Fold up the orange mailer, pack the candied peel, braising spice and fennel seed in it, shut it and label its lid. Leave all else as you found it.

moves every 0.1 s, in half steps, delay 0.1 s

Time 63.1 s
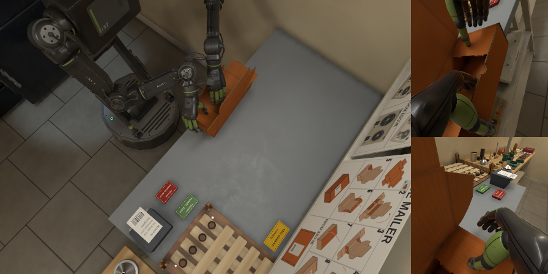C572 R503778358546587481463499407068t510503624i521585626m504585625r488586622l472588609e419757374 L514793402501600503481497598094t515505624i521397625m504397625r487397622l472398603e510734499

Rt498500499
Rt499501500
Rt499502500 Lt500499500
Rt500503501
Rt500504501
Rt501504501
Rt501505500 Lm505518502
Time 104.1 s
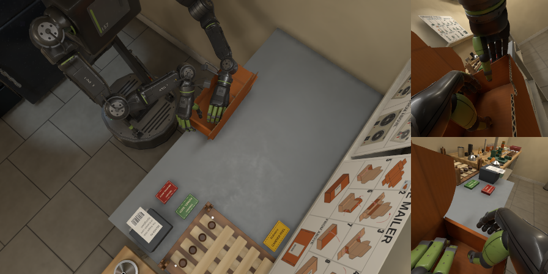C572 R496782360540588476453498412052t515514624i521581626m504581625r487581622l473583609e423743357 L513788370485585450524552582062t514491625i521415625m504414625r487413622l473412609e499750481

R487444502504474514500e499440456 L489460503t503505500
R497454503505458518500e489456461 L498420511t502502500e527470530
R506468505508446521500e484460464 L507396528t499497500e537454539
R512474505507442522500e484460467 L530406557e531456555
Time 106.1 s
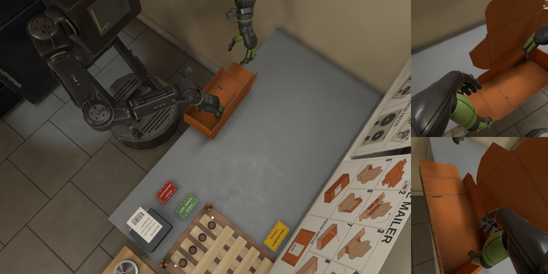C572 R508775371490599497598510516052t515514624i521581626m504581625r487581622l473583609e419715337 L541758427462591481429485569063t515493625i521415625m504414625r487413622l473412609e510714522

R497592497500484500500 L597566464500478518500
R494578500 L570584458501484511500
R494552500 L533598454502492504500
R494532500 L508574467
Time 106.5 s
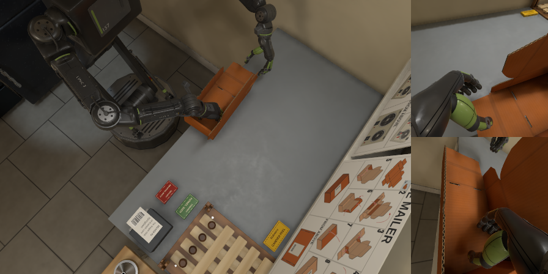C572 R508793370490599496593511534052t515514624i521581626m504581625r487581622l473583609e420724341 L560773420452584473422473556063t515493625i521415625m504414625r487413622l473412609e514722504

R491534498 L499530483
R489536498 L498504496
R487536496i500505501 L500502497
Ri501506501m501503501
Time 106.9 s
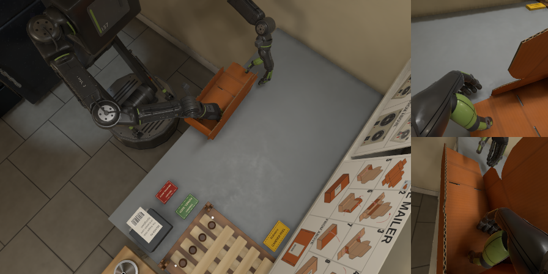C572 R509795371494600497594506534049t515514624i521576624m504578624r487581622l473583609e420726342 L561782416452584473421473556063t515493625i521415625m504414625r487413622l473412609e513727497

Ri501508502
Ri501509502m501504502
Ri500510502m500505502
Ri500511502m500505502
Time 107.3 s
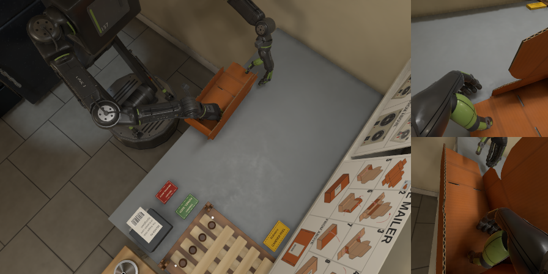C572 R510795371495600497594506534048t515514624i521575624m504578624r487581622l473583609e420727342 L561783415453584473421473556063t515493625i521415625m504414625r487413622l473412609e513727497

Ri500512502m500506502 L500498497
Ri500513502
Rm500506502
Ri500514501
Ri500515500m500506501
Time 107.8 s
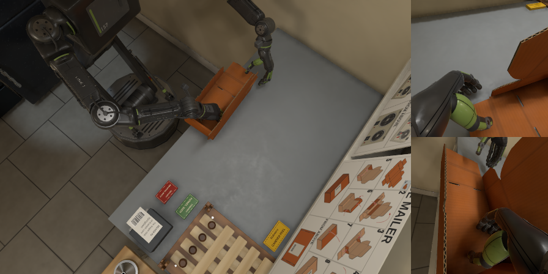C572 R509795371495600498594505534049t515514624i521577625m504579625r487581622l473583609e419727342 L561782415453584473421473556063t515493625i521415625m504414625r487413622l473412609e513727496

R489534498 L492502488
R487530496i500516500 L470508462e500500492
R487528496m500506502 L448514456499500499500
Ri500516501 L435508485496500496500t500499500
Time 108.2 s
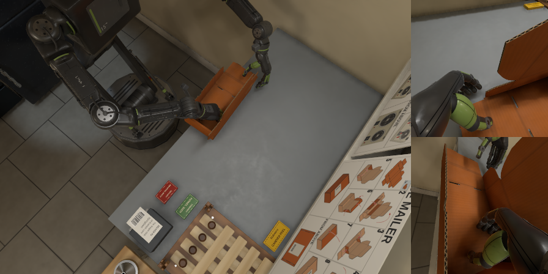C572 R509795370495600497594506534051t515514624i521579625m504581625r487581622l473583609e419726342 L557784410453584473421473556063t515493625i521415625m504414625r487413622l473412609e513727496

L426506517492500488500
Ri499516500 L417504520492502474500
Rm499504501 L410506505492506464500
Rm499503501 L413510480492512458500
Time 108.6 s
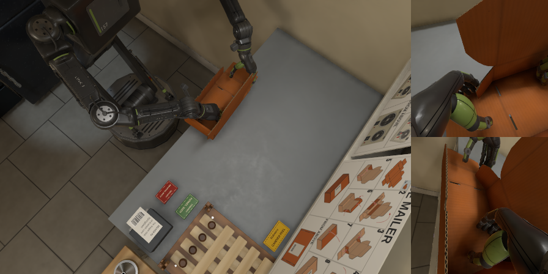C572 R509794370495600497594506534052t515514624i521579626m504582626r487581622l473583609e419726342 L542785412466589469418488557063t515492625i521413625m504414625r487413622l473412609e510728509

L426512460493516454500
Rm499502501 L448510445493518451500i500502500
Ri500516499 L473512435495518452500i500502500
Rm500501501 L498514425498512458500
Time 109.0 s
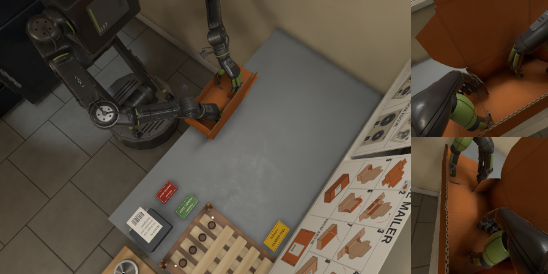C572 R508794371495600497594506534053t515514624i521580626m504582626r487581622l473583609e419726342 L529787404495594467426519565063t515492625i521415625m504414625r487414622l473412609e506735512

L510512429500504467500e492538437
Rm500500501 L509506457499502483500
L503498503499500501500i500499500
L499492558500494524500m500499500
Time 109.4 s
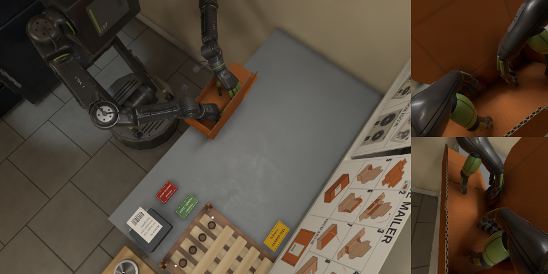C572 R509794370495600497594506535053t515514624i521580625m504582625r487581622l473583609e419726342 L531789392512593466434533567062t515492625i521416625m504415625r487414622l473412609e504743501

Rm500500501 L505488590498488536500
Rm500499501 L527490592492478536500
L547494585490474529500
L553494594492484517500
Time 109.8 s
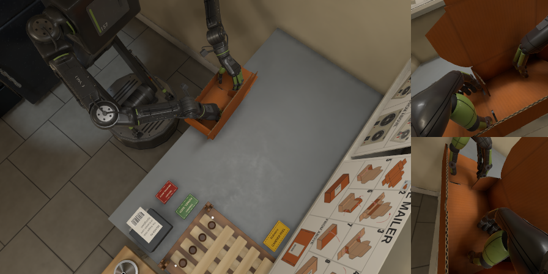C572 R509794370495600497594506534053t515514624i521581625m504582625r487581622l473583609e419726342 L533787409495592462420519558062t515492625i521415625m504415625r487414622l473412609e504736514

L539492597495496506500
Rm500499501 L508492593496498502500
L468498584497496500500
Ri501514500m500498501 L432502576497494497500
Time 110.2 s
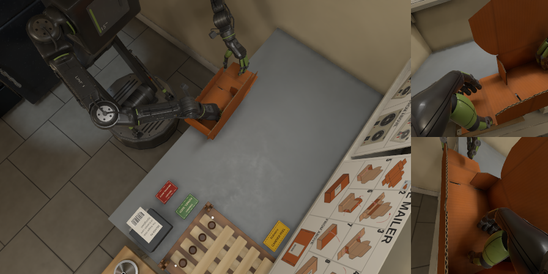C572 R509794371495600497594506534053t515514624i521581625m504581625r487581622l473583609e419726342 L538786429492590458417518553062t515492625i521415625m504414625r487414622l473412609e501726530

L410504564497494494500e455468565
L402506557497494494500e462464554
L411508533498494496500
Rm499498501 L433514482498494496500
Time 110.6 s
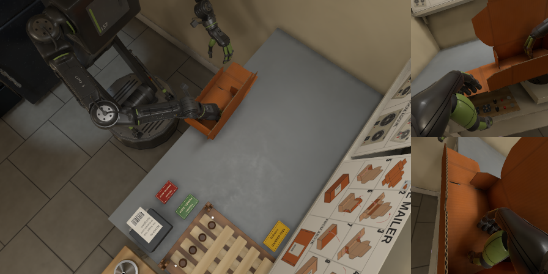C572 R509794370495600497594506534053t515514624i521581625m504581625r487581622l473583609e419726342 L519786443499589455415523548062t515492625i521415625m504414625r487414622l473412609e491719544

Rm499497501 L467516441
Ri501513500 L506510430503500503500
L536500433509504505500
Ri501512500 L549494434515512511500
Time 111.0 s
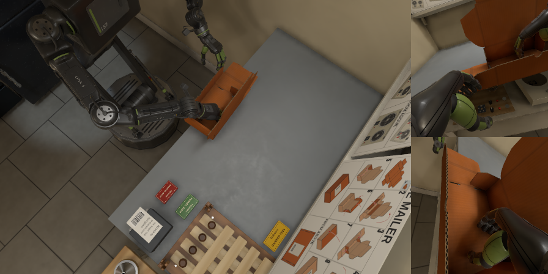C572 R509794371495600497594506534053t515514624i521582625m504581626r487581622l473583609e419726342 L515789433500590456414523546062t515492625i521415625m504415625r487414622l473412609e490729540

L546488428518522516500
L530484425522530517500
Ri501511500m500497500 L509484424525538517500
L484486434523542516500i501497500
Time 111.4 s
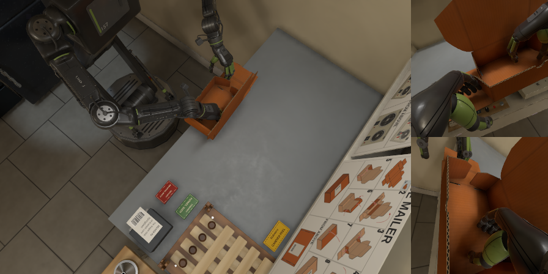C572 R509794371495600497594506534052t515514624i521581625m504581626r487581622l473583609e419726342 L522787419482594471423505563061t515492625i521416625m504414625r487414622l473412609e501731526

L462488450522538512500
L436492469523530504500
Ri500511500m500499500 L431494484520520502500
L457496494510510501500
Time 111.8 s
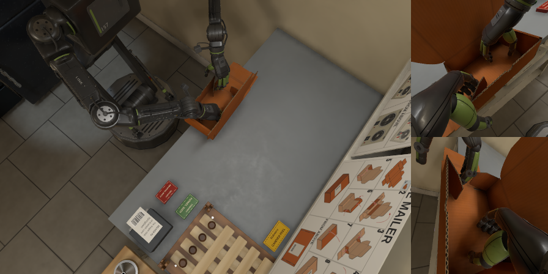C572 R509794370495600497594506534052t515514624i521581625m504579625r487581622l473583609e419726342 L511785410471596494441487580063t515492625i521413625m504414625r487414622l473412609e509730511

Ri500510500 L503500503497498500500
L550506513477480501500e488494543
Ri500509500m500500501 L575510527462462498500i500502500
Rm500500501 L560514544456450495500
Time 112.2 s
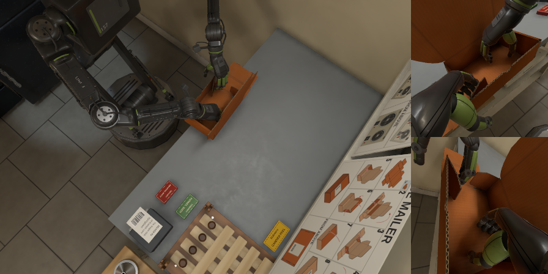C572 R509795370495600498594506534052t515514624i522582625m504579625r487581622l473583609e419726342 L515786411472595484435494576063t515492625i522413625m504414625r487414622l473412609e508730512

Rm500501500 L530514551457446494500
R489528498i499509500 L508508551464442495500
Ri499508501 L498500550471436496500
L497490551474432498500
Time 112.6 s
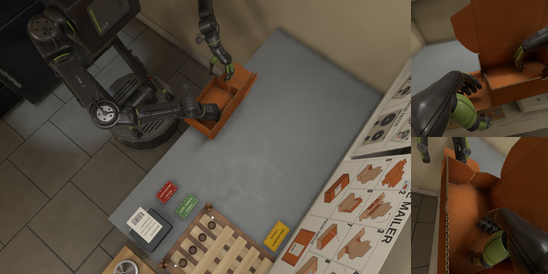C572 R509795371495600497594506534052t515514624i521582625m504579625r487581622l473583609e419726342 L522787422494585447408516537063t515492625i521414625m504414625r487414622l473412609e492738531

Rm500502500 L497484551476430500500
Ri500507501m500501500 L500482551477430501500e430552515
L500494548476430503500e429556501
L499518540473432506500
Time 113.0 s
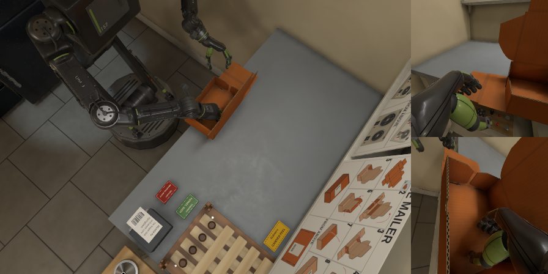C572 R509794371495600498594506534053t515514624i521582626m504581625r487581622l473583609e419726342 L523784432520575437402518491063t515492625i521414625m504414625r487414622l473412609e481746535

L497540533472432507500
Ri501506500 L499550528469432507500e407574454
L500560521471432506500e415568436
L506578508476432503500e419568411
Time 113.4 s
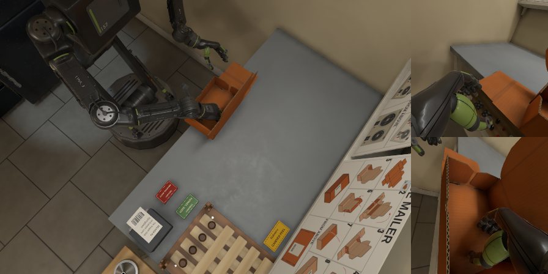C572 R509794371495600497594506534053t515514624i521582625m504581625r487581622l473583609e419726342 L523793441551562440422503438063t515492625i521414625m504414625r487414622l473412609e458764526

Ri500505501 L506576497482442500500e437556406
L501544493490466499500
L500514497
Ri500504501
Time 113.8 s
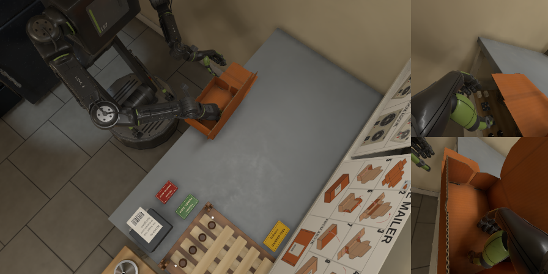C572 R509794371495600498594506534053t515514624i521582625m504580625r487581622l473583609e419726342 L524804441566556451442497419063t515492625i521414625m504414625r487414622l473412609e450772514

hold
hold
hold
L503502500
hold
